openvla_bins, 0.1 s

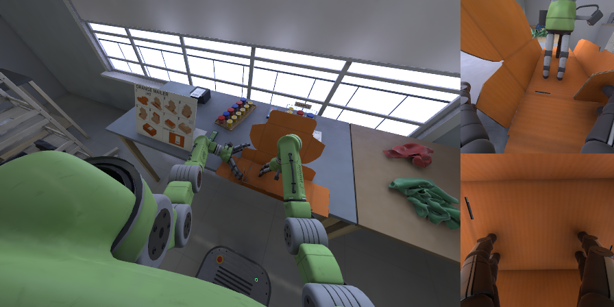R 228 122 787, 0 61 79, -92 -31 25, 126, tips 19 -74 147, 18 74 146, -18 74 146, -18 -75 147. L 89 43 831, 93 37 9, -24 76 -60, 126, tips 19 100 127, 18 -103 128, -18 -103 129, -18 103 128. Base. Camera 1488, 0 -62 -79

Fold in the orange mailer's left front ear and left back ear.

128 128 128 128 128 128 237 128 128 128 128 128 128 128 128 128 128 128 128 122 138 120 127 133 133 255 128 128 128 128 128 128 128 128 128 128 128 128 128 128 128
